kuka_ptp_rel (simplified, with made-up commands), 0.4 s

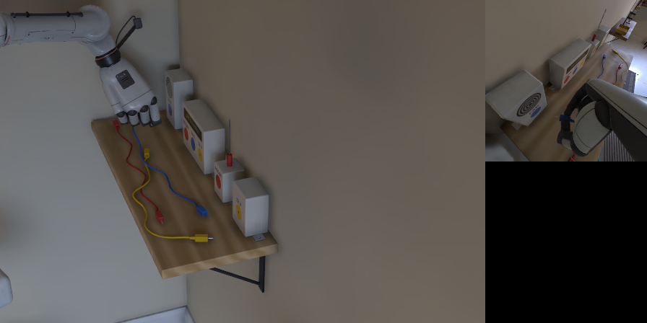R joints -11 12 93 -48 78 101, 674 42 44, 36 27 -90, -5 -95 -30, 0, tips 24 51 154, 26 79 157, 9 64 89, -14 61 79, -31 60 72. Torso joints 308. Base. Camera -364 -1525 1050, 56 64 -52, 76 -65 1

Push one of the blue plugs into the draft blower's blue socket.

PTP_REL {A1 -1.53, A2 4.36, A3 -5.93, A4 0.33, A5 7.63, A6 11.41}
